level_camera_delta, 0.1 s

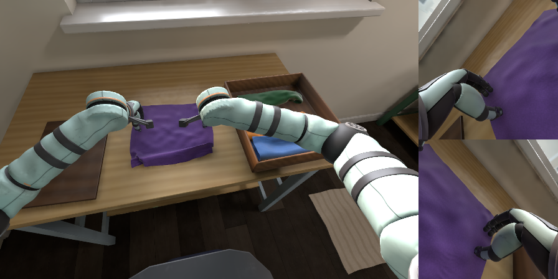R 3 481 393, -1 100 5, -12 -5 99, 32, tips 12 17 104, 18 62 105, 3 62 105. L -201 480 372, -1 100 5, 11 5 -99, 33, tips 12 -17 105, 18 -63 106, 3 -63 105. Base. Camera 494, 4 84 55, 100 -5 0

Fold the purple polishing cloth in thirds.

R500505502500500500502t501498501i500499500 L500504501500500500501t500501500i500500500m500500500 B500500500
